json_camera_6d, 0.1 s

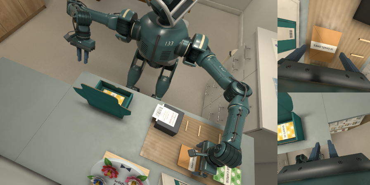R -301 -174 762, -25 76 60, -93 -37 8, 26. L 264 301 641, -11 48 87, 36 -80 48, 110. Base. Camera 741, 10 -47 -88
{"right": {"position": [-0.301, -0.174, 0.762], "rotation": [-0.287, 0.539, -0.792, -0.925, -0.370, 0.083], "gripper": 0.026}, "left": {"position": [0.264, 0.301, 0.641], "rotation": [-0.927, -0.365, 0.086, 0.359, -0.799, 0.483], "gripper": 0.110}, "base": [0.000, 0.000, 0.000]}

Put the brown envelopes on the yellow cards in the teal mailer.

{"right": {"position": [-0.301, -0.174, 0.762], "rotation": [-0.287, 0.539, -0.792, -0.925, -0.370, 0.083], "gripper": 0.026}, "left": {"position": [0.262, 0.313, 0.662], "rotation": [-0.927, -0.366, 0.085, 0.360, -0.798, 0.483], "gripper": 0.110}, "base": [0.000, 0.000, 0.000]}
